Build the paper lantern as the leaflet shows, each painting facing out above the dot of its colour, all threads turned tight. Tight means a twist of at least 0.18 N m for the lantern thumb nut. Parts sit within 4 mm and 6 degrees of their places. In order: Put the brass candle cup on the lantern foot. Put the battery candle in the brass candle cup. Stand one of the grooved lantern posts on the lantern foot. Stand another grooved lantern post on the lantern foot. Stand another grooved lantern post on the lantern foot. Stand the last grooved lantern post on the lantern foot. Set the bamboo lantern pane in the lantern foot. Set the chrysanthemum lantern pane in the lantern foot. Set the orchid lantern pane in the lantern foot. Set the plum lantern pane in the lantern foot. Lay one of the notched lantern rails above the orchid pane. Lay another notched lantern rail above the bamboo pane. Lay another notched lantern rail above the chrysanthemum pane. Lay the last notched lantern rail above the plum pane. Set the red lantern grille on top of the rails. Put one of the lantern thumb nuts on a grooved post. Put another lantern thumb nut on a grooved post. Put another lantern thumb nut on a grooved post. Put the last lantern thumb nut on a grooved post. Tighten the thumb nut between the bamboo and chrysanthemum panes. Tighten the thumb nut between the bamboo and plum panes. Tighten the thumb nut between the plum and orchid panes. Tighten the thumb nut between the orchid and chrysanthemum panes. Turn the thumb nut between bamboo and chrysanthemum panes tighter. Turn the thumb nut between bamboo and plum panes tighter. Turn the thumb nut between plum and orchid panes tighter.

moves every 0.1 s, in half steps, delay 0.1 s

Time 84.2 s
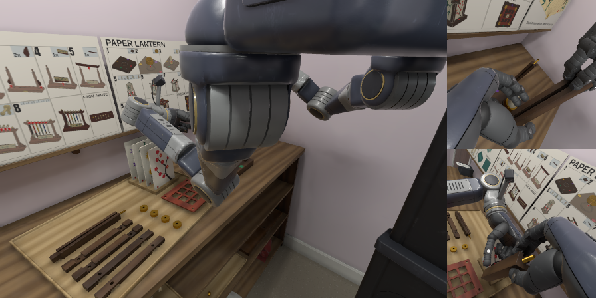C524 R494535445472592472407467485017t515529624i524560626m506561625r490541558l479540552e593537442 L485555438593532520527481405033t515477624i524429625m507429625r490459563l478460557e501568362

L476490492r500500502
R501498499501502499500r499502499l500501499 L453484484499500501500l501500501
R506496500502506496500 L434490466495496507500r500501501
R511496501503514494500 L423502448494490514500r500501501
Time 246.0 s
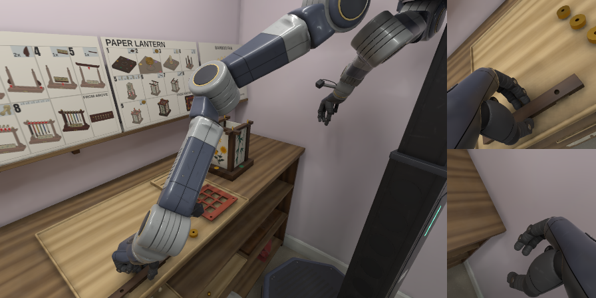C524 R617565487500600500503500600034t515523625i524571626m506571625r490540567l479539560e594488392 L461614338500600500579500439018t515470624i524436626m506436625r490460566l479461559e500516373

Lt500498499i499501499m500500499
Lt500493498i499502499m500501499r500500498l500499499
L503494500t501490497i499503499m500502499r500500497l501500497
L503472500t501492498m500503499r500500497l501500497
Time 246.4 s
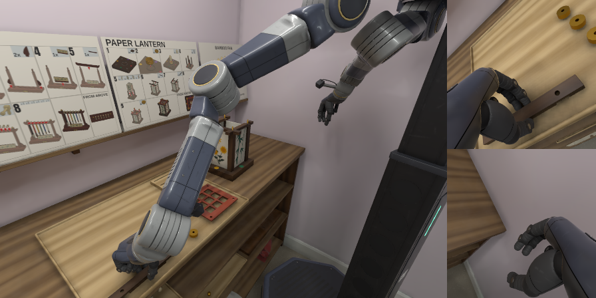C524 R617565487500600500503500600034t515523625i524571626m506571625r490540567l479539560e594488392 L461614338500600500579500439017t515470624i524437625m506437625r490460566l479461559e500516374

L504446504t501492498i499505499m500505499r500500497l501500497e478472526
L512428525500508500500r500500497e471462548
L520424549500516500500r500500497l500500498e474462567
L527432571500520500500r500500497l500500498e484470580
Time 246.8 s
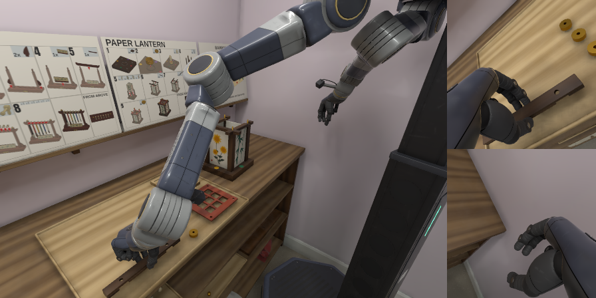C524 R617565486500600500503500600034t515523625i524571626m506571625r490540567l479539560e594488392 L462604340500600500578500437016t515469624i523438626m506437625r490460561l480461555e495510380

L532442582501524499500e493476585
L536450587501526499500r500499497l500499498e501480584
L536452587501526499500e508478582
L537452588501526499500e515478584
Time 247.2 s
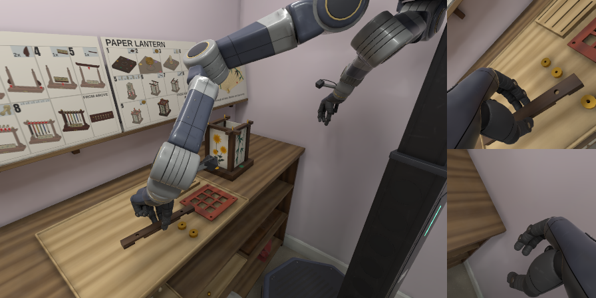C524 R617565487500600500503500600034t515523625i524571626m506571625r490540567l479539560e594488392 L468591357500600500566500425016t515469624i523438626m506438625r491460558l479461553e493504399

L537452588500526500500r499499499l500499499e520476584
L536454587500526500500e525476580
L534452588501528499500e531474578
L534452588501528499500m500504498r500498499l500499500e536472575
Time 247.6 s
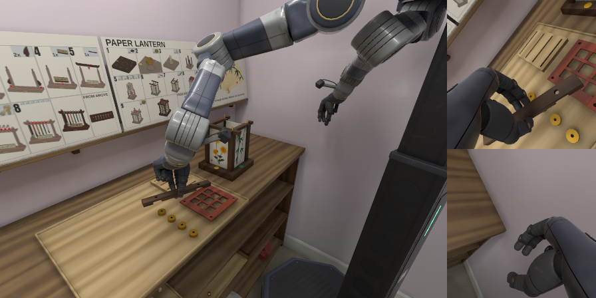C524 R617565487500600500503500600034t515523625i524571626m506571625r490540567l479539560e594488392 L477580378499600499548500412016t515469624i523438626m506438625r490459557l479459551e500497422

L536452587501526499500e542468575
L537454585501524499500e548468573
L536454587501526499500e555464572
L534456588501526499500e562464568
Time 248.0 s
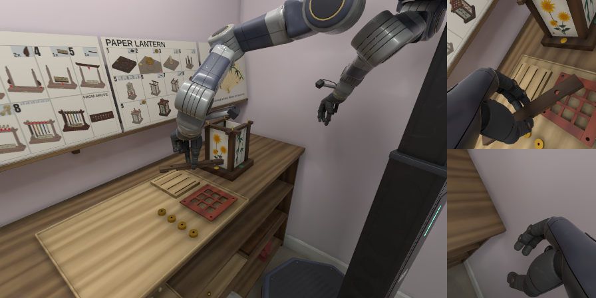C524 R617565487500600500503500600034t515523625i524571626m506571625r490540567l479539560e594488392 L484570398500600500530500405016t515469624i523438626m506438625r490457556l478458551e511490439

L536460589500526500500e569462564
L538466592500528500500e575462559
L540472594501528499500e578468550
L538480595501528499500e579470542
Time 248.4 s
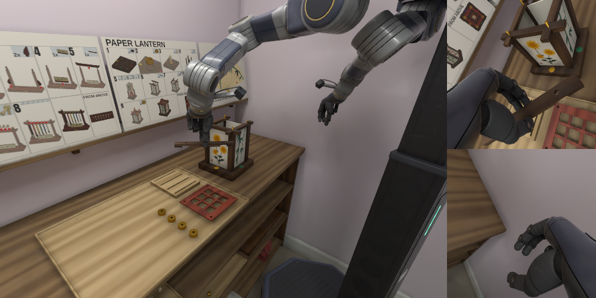C524 R617565487500600500503500600034t515523625i524571626m506571625r490540567l479539560e594488392 L491562415500600499512499401016t515469624i523438626m506438625r490457556l478458551e523484449

L538484595500528500500e581468535
L538484595501528501500
L538484595503528500500
L538486595501530499500e571476516
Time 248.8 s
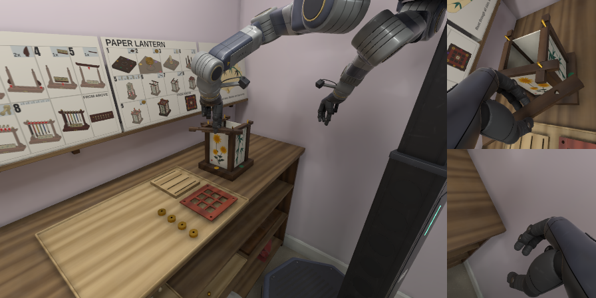C524 R617565487500600500503500600034t515523625i524571626m506571625r490540567l479539560e594488392 L499559436500600500491500400016t515469624i523438626m506438625r490457556l478458551e542477458

L540486597500528500500e568476509
L540486597500528500500e565480506
L538484595501528501500e557480503
L538484595501528501500e545484499
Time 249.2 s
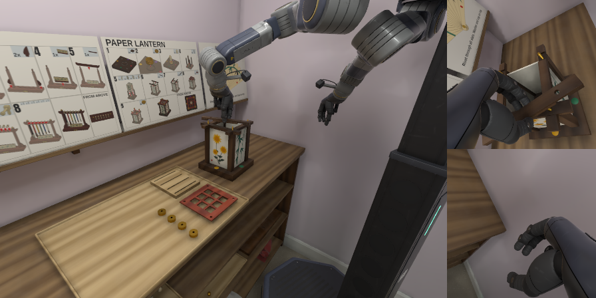C524 R617565487500600500503500600034t515523625i524571626m506571625r490540567l479539560e594488392 L508556458500600500469500405016t515469624i523438626m506438625r490457556l478458551e557472460

L538486595500528500500e540490499
L537494591500528500500e528498498
L533502581501524501500e516504499
L523518552501516499500
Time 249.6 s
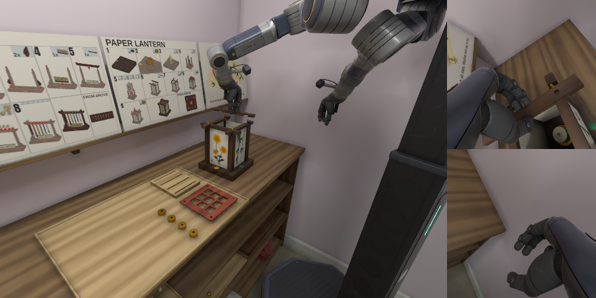C524 R617565487500600500503500600034t515523625i524571626m506571625r490540567l479539560e594488392 L516554479500600499449499414016t515469624i523438626m506438625r490457556l478458551e566470460

L510528523
L503522503
L501506499501500501500
hold
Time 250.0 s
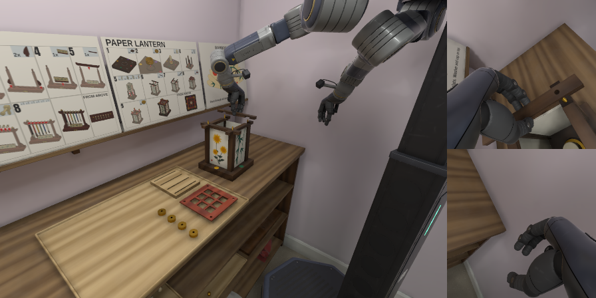C524 R617565487500600500503500600034t515523625i524571626m506571625r490540567l479539560e595488392 L518558486500600500443500418016t515469624i523438626m506438625r490457556l478458551e567473460

hold
L501506499501502499500
L500512497502502496500
L500512497
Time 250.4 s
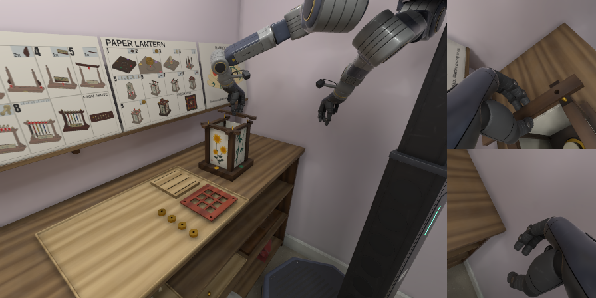C524 R618565487500600500503500600034t515523625i524571626m506571625r490540567l479539560e595488392 L519559486500600500442500418016t515469624i523438626m506438625r490457556l478458551e567473460

L500510497
L503510497
L503510497
L503512500
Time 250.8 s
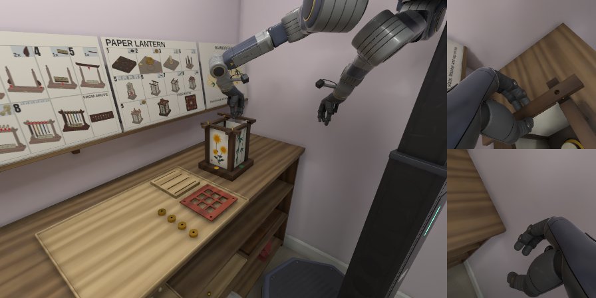C524 R617565487500600500503500600034t515523625i524571626m506571625r490540567l479539560e594488392 L518562486502600500442501418016t515469624i523438626m506438625r490457556l478458551e565475460

L500512500
L500506500t499492498i500505499
hold
hold
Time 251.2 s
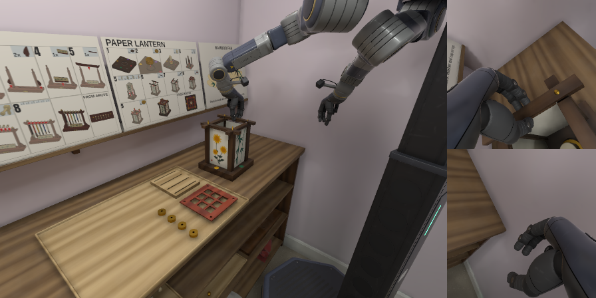C524 R617565487500600500503500600034t515523625i524571626m506571625r490540567l479539560e594488392 L518564486502600500442501418016t515469624i523438626m506438625r490457556l478458551e565477460

L503500497499500501500
hold
L501504499
L501508499500498500500
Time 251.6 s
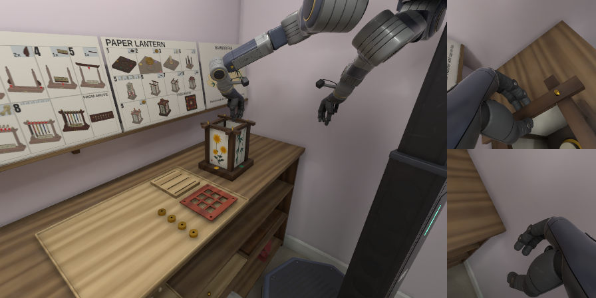C524 R617565487500600500503500600034t515523625i524571626m506571625r490540567l479539560e594488392 L518564486501600500442501418016t515469624i524438626m506438625r490457556l478458551e565477460

L501510499
L501510499e490502501
L501508499t502492498i500504499
L501504499
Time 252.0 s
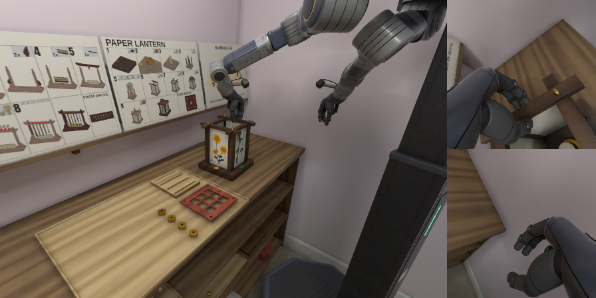C524 R617565487500600500503500600034t515523625i524571626m506571625r490540567l479539560e594488392 L519566486501600500443501418016t514469624i524438626m506438625r490457556l478458551e564478460

hold
hold
L503498497
L503494497
hold
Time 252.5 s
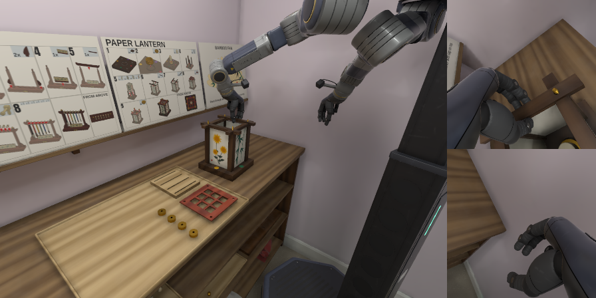C524 R617565487500600500503500600034t515523625i524571626m506571625r490540567l479539560e594488392 L519566486501600500443501418016t515469624i525438626m506438625r490457556l478458551e564477460

L500496500500498500500
hold
L501500499
L503504500
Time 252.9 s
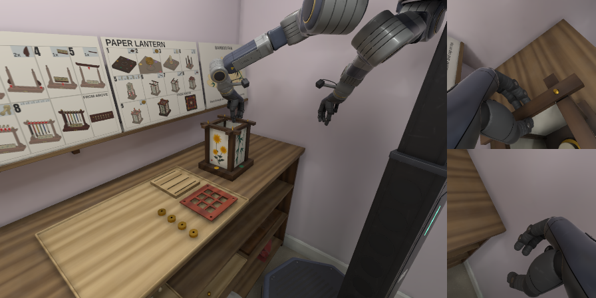C524 R617565487500600500503500600034t515523625i524571626m506571625r490540567l479539560e594488392 L518566486501600500444500417016t515469624i525438626m506438625r490457556l478458551e565477460

L503508500
L501508499499498501500
L501508499
L503504497
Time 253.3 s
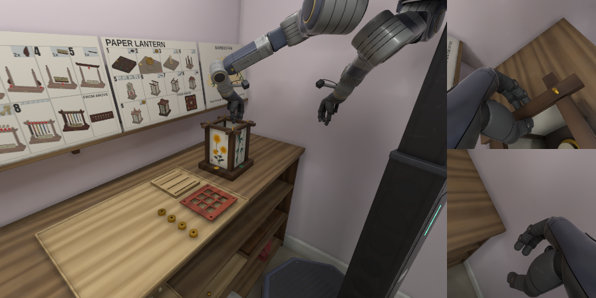C524 R617565487500600500503500600034t515523625i524571626m506571625r490540567l479539560e594488392 L518567486501600499444500417016t515469624i525438626m506438625r490457556l478458551e565478460

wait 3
Lt501496499i499502499m500502500
Lt501500500i500500501m500501500
Lt500501500i500498500m500498500
Lt500503500i500497500m500497500
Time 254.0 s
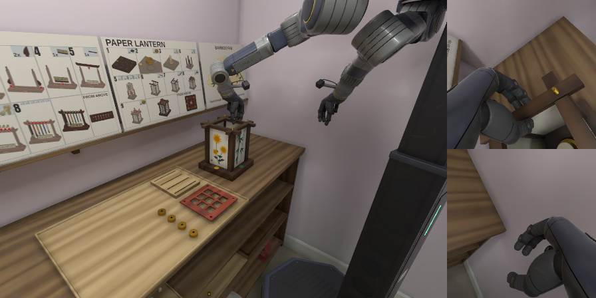C524 R617565487500600500503500600034t515523625i524571626m506571625r490540567l479539560e594488392 L519568486501600499444500417018t515470624i524437627m507438625r490457556l478458551e565479460

Lt500504500i500496499m500496500
Lt500505500i500493500m500495500r500501502l500501501
Lt500503500i500495500r500503503l500500503
Lr500502506l500501503
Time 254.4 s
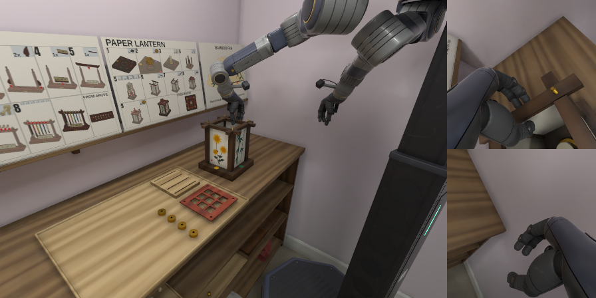C524 R617565487500600500503500600034t515523625i524571626m506571625r490540567l479539560e594488392 L519568486501600499444500417028t515475624i524431626m507432625r490458557l478459552e565479460

Lr500501504l501502506
hold
Li499501499r500500502l500500503
Lr500500502l500500502
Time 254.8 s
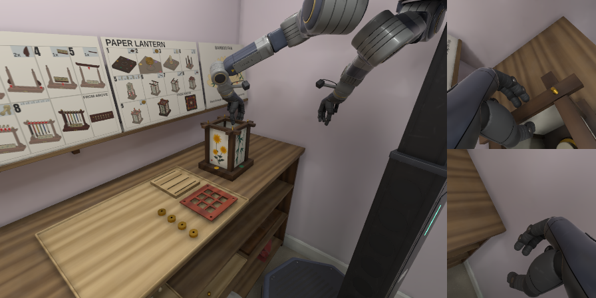C524 R617565487500600500503500600034t515523625i524571626m506571625r490540567l479539560e594488392 L519568486501600499444500417030t515475624i524430626m507431625r490460562l479461558e565479460

L501484499r500500502
L501462499r500500502
L501450499r500500502e511468501
L503450500r500500502e508468500
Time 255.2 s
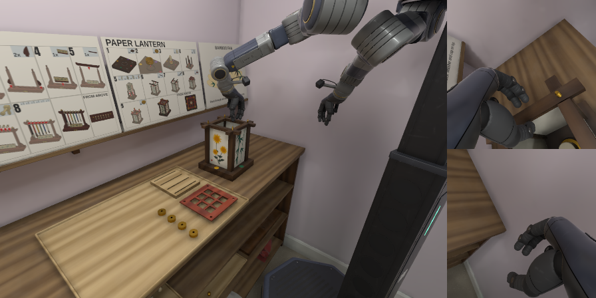C524 R617565487500600500503500600034t515523625i524571626m506571625r490540567l479539560e594488392 L518563486501600499444500417029t515475624i523431625m507431625r490460565l478461559e566477460

L501464499e507478499
L501484499e500490500
L501496499
hold
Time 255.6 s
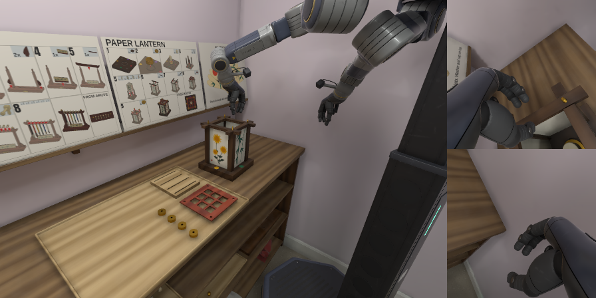C524 R617565487500600500503500600034t515523625i524571626m506571625r490540567l479539560e594488392 L519557486501600499444500417029t515475624i523431625m507431625r490460566l478461559e567472460

hold
hold
hold
L500500494500496500500
L495500486497488500500
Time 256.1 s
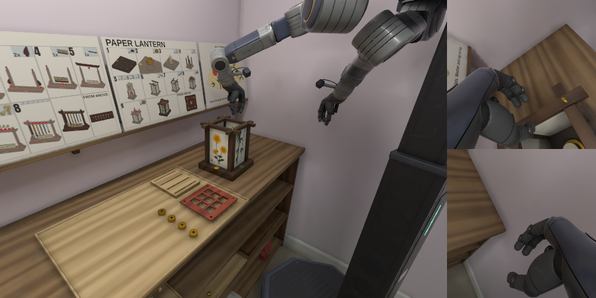C524 R617565487500600500503500600034t515523625i524571626m506571625r490540567l479539560e594488392 L519557486501600499445500417029t515475624i523431625m507431625r490460566l478461559e567471460

L487502474494474500500
L480502461493458498500
L475504447492446497500e510508499
L469502431490436498500e513506499
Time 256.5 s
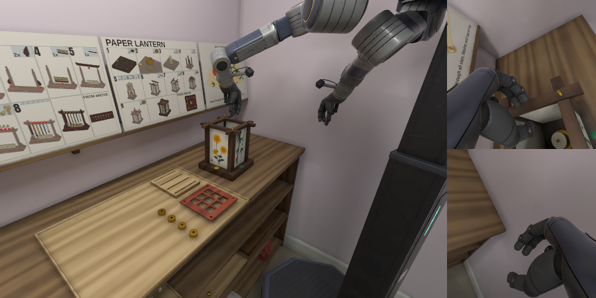C524 R617565487500600500503500600034t515523625i524571626m506571625r490540567l479539560e594488392 L515557480503600495467496406029t515475624i523431625m507431625r490460566l478461559e568471460

L466498415490426498500e516504499
L466494404490418498500e514504498
L467488392492412500500e517506498
L470480384494410503500e517504498
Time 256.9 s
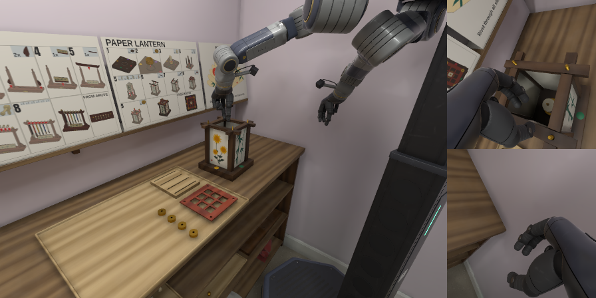C524 R617565487500600500503500600034t515523625i524571626m506571625r490540567l479539560e594488392 L507557460509599491524489403029t515475624i523431625m507431625r490460566l478461559e571472459

L474474380495414507500e517504498
L481470379498418510500e517502498
L488464381499422511500e516502496
L495462391501430510500e514502498
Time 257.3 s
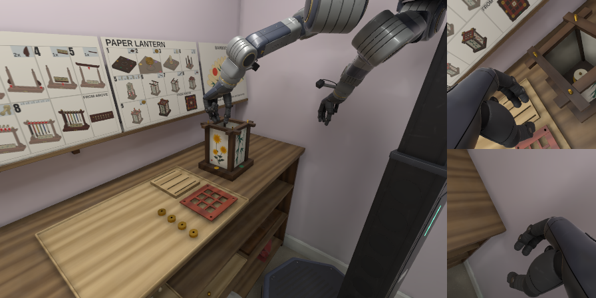C524 R617565487500600500503500600034t515523625i524571626m506571625r490540567l479539560e594488392 L502551434509600496578491438029t515475624i523431625m507431625r490460566l478461559e574473459

L498464407502442511500e512502495
L502468425501456510500e510502499
L505476446500470508500
L504486469500482506500
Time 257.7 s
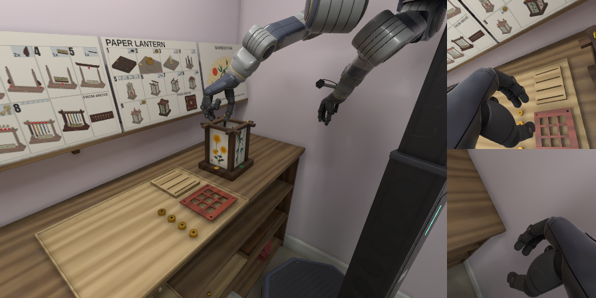C524 R617565487500600500503500600034t515523625i524571626m506571625r490540567l479539560e594488392 L501543416502600500597498474029t515475624i523431625m507431625r490460566l478461559e576474459

hold
hold
hold
hold
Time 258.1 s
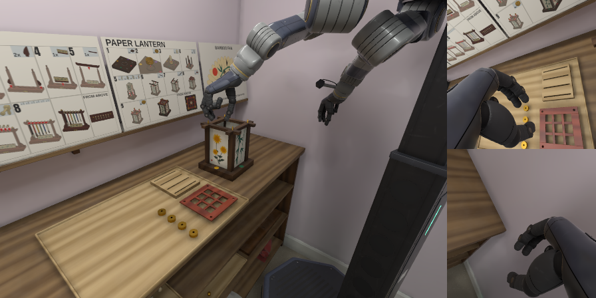C524 R617565487500600500503500600034t515523625i524571626m506571625r490540567l479539560e594488392 L501542413500600500598500480029t515475624i523431625m507431625r490460566l478461559e577473458

hold
Lt500504501i500494502m499503498
Lt500515502i498482503m498516487
Lt500526501i496475501m499523470
Lt500530498i495472497m500518461
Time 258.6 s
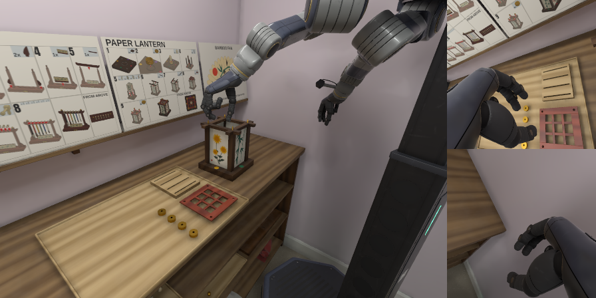C524 R617565487500600500503500600034t515523625i524571626m506571625r490540567l479539560e594488392 L501542414500600500598500479039t515485626i522418628m505443616r490460566l478461559e577473458

Lt500522497i494481496m501508467
Lm501502484
Lm501502493
Lm500501496
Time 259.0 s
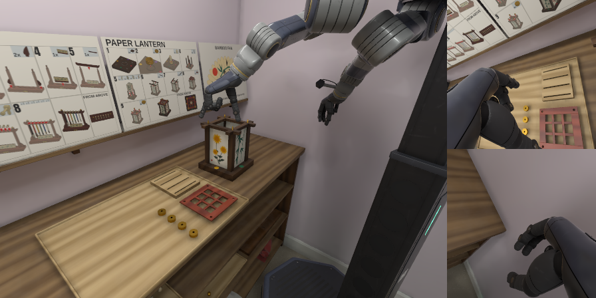C524 R617565487500600500503500600034t515523625i524571626m506571625r490540567l479539560e594488392 L501542414500600500598500479071t515511623i516395624m506456578r490460566l478461559e577473458

L500504497t500497501i499504501
L497526494500506500500t500489501i499511501
L496552493500512500500i499512501
L493578490500516500500t500489499i500513495
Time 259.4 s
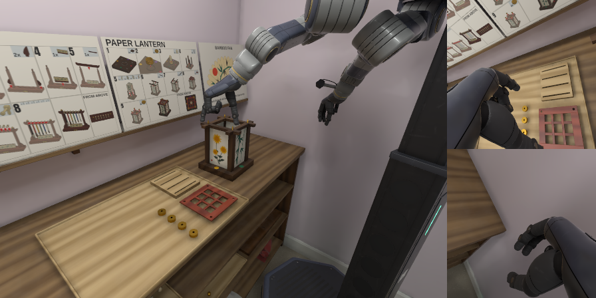C524 R617565487500600500503500600034t515523625i524571626m506571625r490540567l479539560e594488392 L501546413500600500597500476059t515504625i515403625m506457575r490460566l478461559e576477459

L491594487500518500500t500491495i500512488e468602483
L491602487500520500500t500489489i501511485e470600473
L491602487501520501500t500490485i500503492e479594468
L492602485501520501500t501493492i500501498e482586462
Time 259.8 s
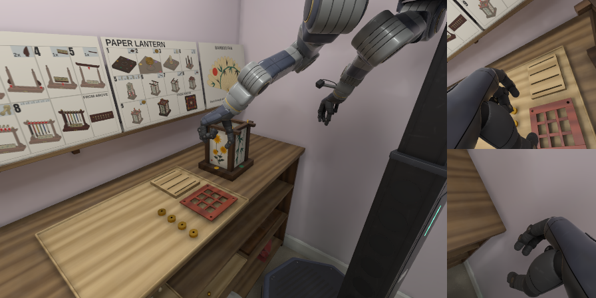C524 R617565487500600500503500600034t515523625i524571626m506571625r490540567l479539560e594488392 L498568411500600500593499463037t515490617i515420612m506457575r490460566l478461559e570498455

L493600487500522500500t500497500i501505497m500500498r500500499l501500499e485578460
L492600488500520500500t500500499i500501499m501500500r499500500l501500500e486572456
L491600490500520500500t500498497i500501500m500500499r500500499e488566454
L492598488500518500500t500495496i500502501m500500497r500500497l500500498e487560453
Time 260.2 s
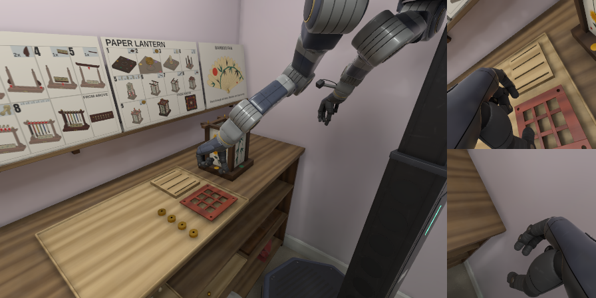C524 R617565487500600500503500600034t515523625i524571626m506571625r490540567l479539560e594488392 L496590408501600500586500449031t515486611i516422610m506457574r490460566l479461559e566516446

L493590490501516501500t500495498i500504500e489552456
L496570493500512503500t500496499i500504499m500500497r500500497l501500497e493536466
L499550496499506501500t500504500i500497499m500500503r500500502l500500502
L501524499t500505500r500500502l500500502
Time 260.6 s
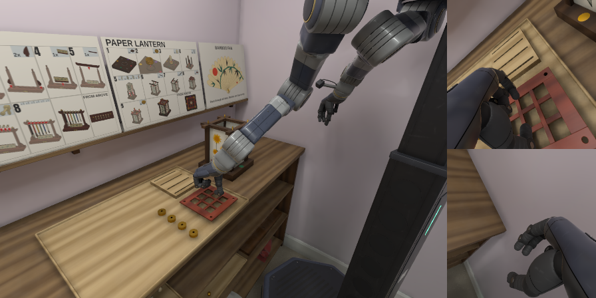C524 R617565487500600500503500600034t515523625i524571626m506571625r490540567l479539560e594488392 L494608406500600500580500439024t515481608i516425610m506457570r490460563l479461556e564528437

L503506500r500500502
Lr500500502l500500501
Lr500500501
L501500499
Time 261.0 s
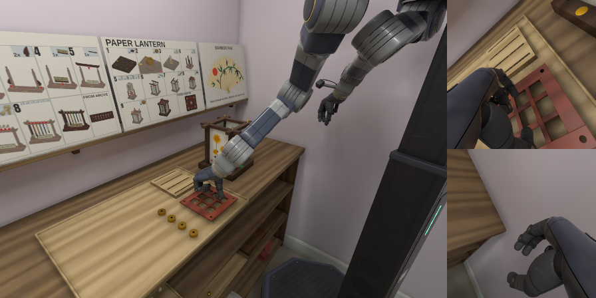C524 R617565487500600500503500600034t515523625i524571626m506571625r490540567l479539560e594488392 L494610406500600500580500439031t516485608i516421610m506457574r490460566l479461559e563529435

L501510499501502501500
L501522499
L501528499
L503526497
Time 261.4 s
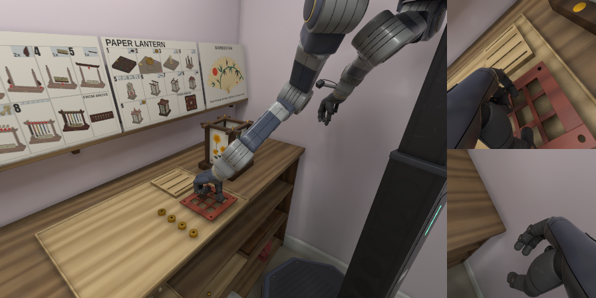C524 R617565487500600500503500600034t515523625i524571626m506571625r490540567l479539560e594488392 L494614406500600500579500439032t516485608i516421610m506457574r490460566l479461559e563530434

L503522500
L501516499
L503510497
Li500499499
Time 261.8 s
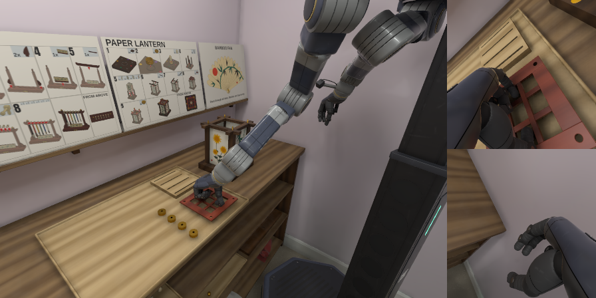C524 R618565487500600500503500600034t515523625i524571626m506571625r490540567l479539560e594488392 L494617406500600500579500439032t516486608i516421609m506457574r490460566l479461559e563531432

hold
hold
L503484497
L503460497
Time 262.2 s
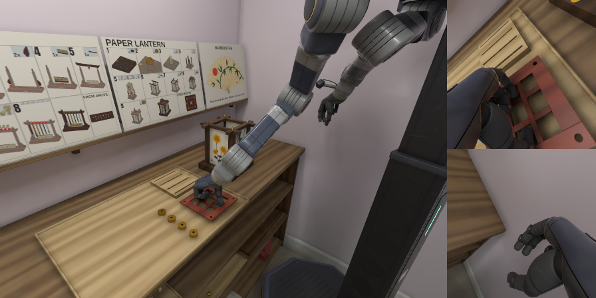C524 R617565487500600500503500600034t515523625i524571626m506571625r490540567l479539560e594488392 L494617406501600499579499439032t515485608i516421608m506457574r490460566l479461559e563531432

L503446500
L503452500
L503486497
L501518499
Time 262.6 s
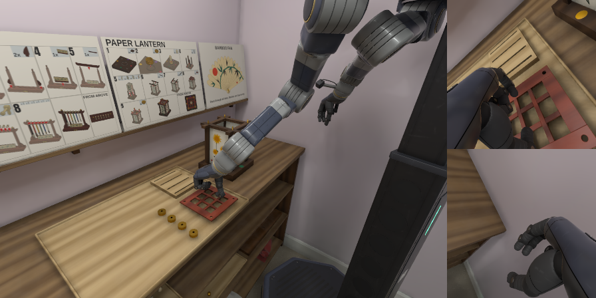C524 R617565487500600500503500600034t515523625i524571626m506571625r490540567l479539560e594488392 L494608406500600500579500439032t515486608i516420608m506457574r490460566l479461559e564529435

L501522499
hold
hold
hold
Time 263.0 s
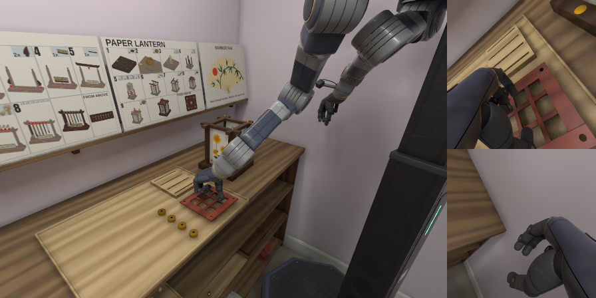C524 R617565487500600500503500600034t515523625i524571626m506571625r490540567l479539560e594488392 L494611406500600500579500439032t515486608i516420608m506457574r490460566l479461559e564530434

L503510500e493500498
L503520500e492504497
L501524499e496506493
L501524499e496508490
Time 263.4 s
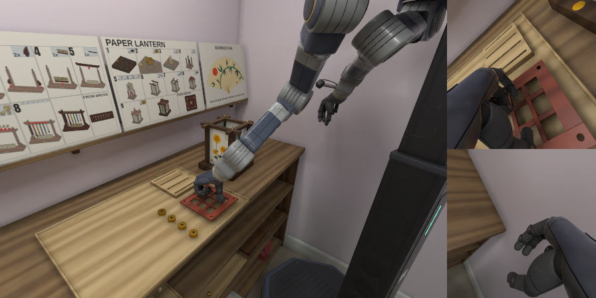C524 R617565487500600500503500600034t515523625i524571626m506571625r490540567l479539560e594488392 L495614406500600500579500439032t515486608i516420608m506457574r490460566l479461559e563530434

L501520499
L501516499
Li500500501
hold
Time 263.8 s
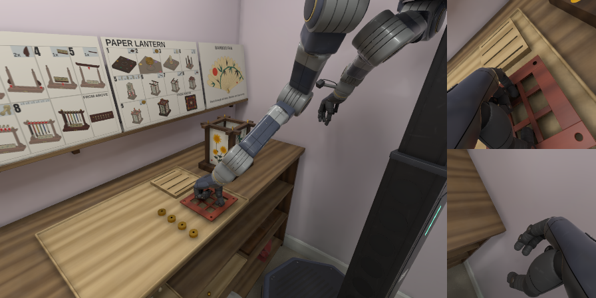C524 R618565487500600500503500600034t515523625i524571626m506571625r490540567l479539560e594488392 L495617406500600500579500439032t515486608i516420608m506457574r490460566l479461559e563531432

hold
hold
L503486500
L504462499i500501500
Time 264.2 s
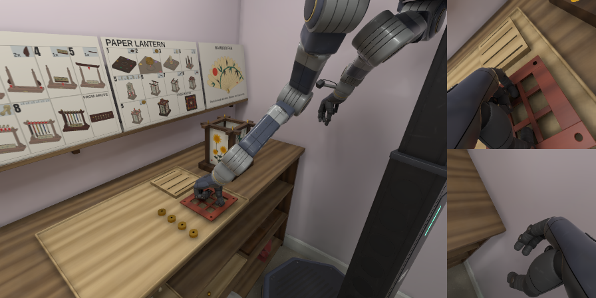C524 R617565487500600500503500600034t515523625i524571626m506571625r490540567l479539560e594488392 L495617406501600499579499439032t515486608i516420609m506457574r490460566l479461559e563531433

L501448499
L501452499503500503500i500500499
L503486500
L503520500i500499500
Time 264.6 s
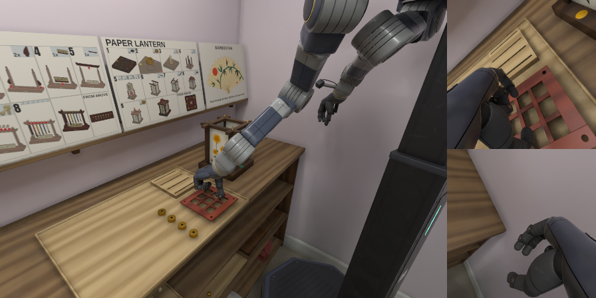C524 R617565487500600500503500600034t515523625i524571626m506571625r490540567l479539560e594488392 L495608406499600501579501439032t515486608i516421609m506457574r490460566l479461559e564529435

L501522499
hold
hold
hold
L501508499499500499500
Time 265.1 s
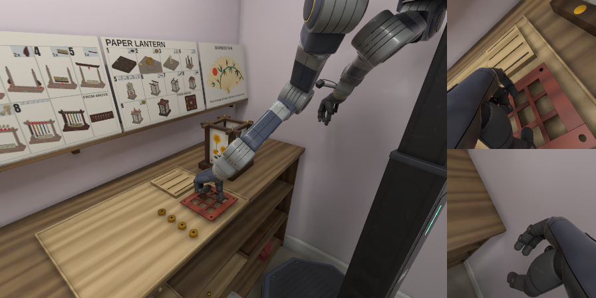C524 R617565487500600500503500600034t515523625i524571626m506571625r490540567l479539560e594488392 L495612406499600501579501439032t515486608i516420609m506457574r490460566l479461559e564530434

L501518499
L501524499
L503524500
L503518500
